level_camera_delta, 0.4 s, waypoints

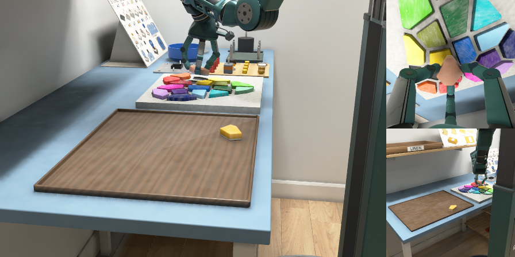R 15 314 1525, -15 99 2, -86 -12 -49, 48, tips 0 -32 152, 28 16 152, -28 16 153. Base. Camera 395, 0 32 95, 100 0 0

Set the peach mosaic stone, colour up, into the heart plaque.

R485507559492442493485t500506499i494497498m508495498
